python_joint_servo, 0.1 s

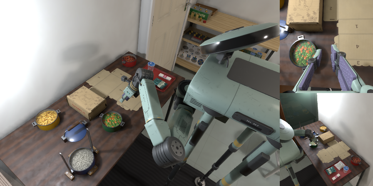R joints -104 100 59 145 79 83 -44, 540 127 145, 43 5 -90, -1 -100 -6, 24. Torso joints 595. Base. Camera 130 686 925, 34 -60 -72, -83 -55 8
arm.servo_j([-1.823, 1.745, 1.025, 2.535, 1.374, 1.444, -0.776])
arm.gripper.move(0.024)
torso.move(0.595)
base.move(0.000, 0.000, 0.000)

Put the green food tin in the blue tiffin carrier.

arm.servo_j([-1.857, 1.748, 1.082, 2.543, 1.430, 1.432, -0.905])
